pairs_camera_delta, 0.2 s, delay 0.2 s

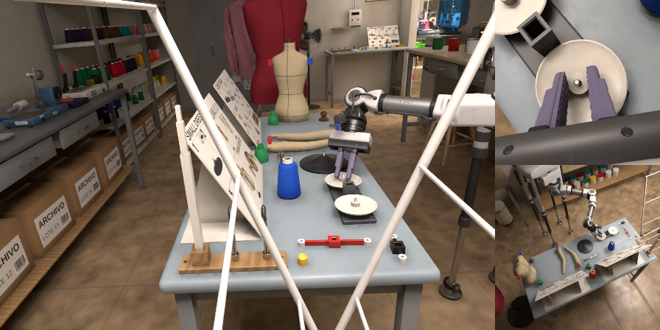R 267 26 982, -25 95 -18, -87 -14 48, 21. Base. Camera 467, -8 -92 -38

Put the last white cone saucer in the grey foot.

position x=+0 y=+1 z=+0 rotation rx=-0.1 ry=+0.0 rz=+0.1 grip=+15
